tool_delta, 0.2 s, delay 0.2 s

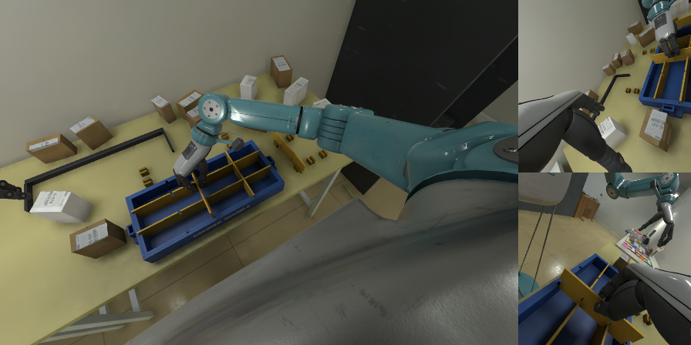R -169 513 277, 2 99 -16, -81 -7 -58, 0, tips 16 40 124, 21 55 125, 4 53 125. L -482 388 128, 0 100 0, 2 0 -100, 96, tips 15 12 123, 21 -106 124, 4 -106 125. Base. Head -31 58. Camera 604, 0 85 53, 100 0 0

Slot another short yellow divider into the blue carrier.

R499499502t501511496i499493497m500495498 L500500500 B500500500
